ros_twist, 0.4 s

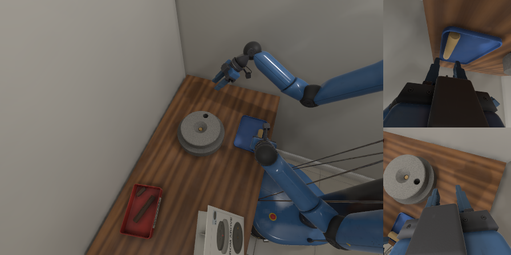R 689 -161 174, 51 44 -74, 63 -77 -2, 42. L 381 -26 75, 12 -66 -74, 99 17 0, 36. Base. Camera 428 429 861, 31 -39 -87, -86 -51 -8

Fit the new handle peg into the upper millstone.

right_twist: {linear: {x: 0.000, y: 0.000, z: 0.000}, angular: {x: 0.00, y: 0.00, z: 0.00}}
right_gripper: {position: 0.042}
left_twist: {linear: {x: 0.005, y: -0.004, z: -0.018}, angular: {x: -0.01, y: 0.02, z: -0.02}}
left_gripper: {position: 0.036}
cmd_vel: {linear: {x: 0.000, y: 0.000}, angular: {z: 0.000}}
